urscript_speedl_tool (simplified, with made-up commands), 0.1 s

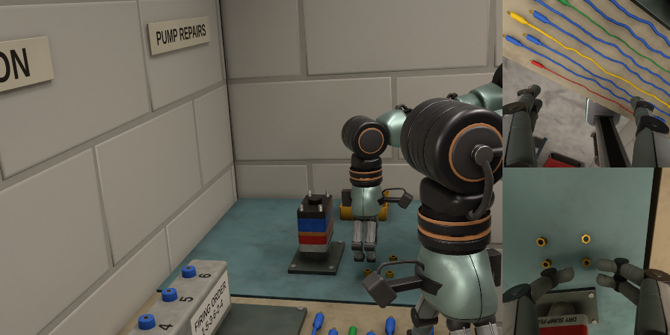R 187 482 1069, 1 100 0, -33 0 -94, 28, tips 0 -24 130, 12 20 131, -12 21 131. L 158 358 486, 0 100 0, -18 0 98, 126, tips 0 75 145, 12 -74 147, -12 -74 147. Base. Camera 521, -2 26 97, 100 8 0

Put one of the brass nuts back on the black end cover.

right: speedl(in_tool([0.000, -0.003, 0.035, 0.00, 0.00, 0.00]), a=5)
right: rq_move(213)
right: set_thumb([0.000, 0.000, 0.000])
right: set_index([0.000, 0.000, 0.000])
right: set_middle([0.000, 0.000, 0.000])
left: speedl(in_tool([0.000, 0.000, 0.000, 0.00, 0.00, 0.00]), a=5)
left: rq_move(0)
left: set_thumb([0.000, 0.000, 0.000])
left: set_index([0.000, 0.000, 0.000])
left: set_middle([0.000, 0.000, 0.000])
set_base([0.000, 0.000, 0.00])
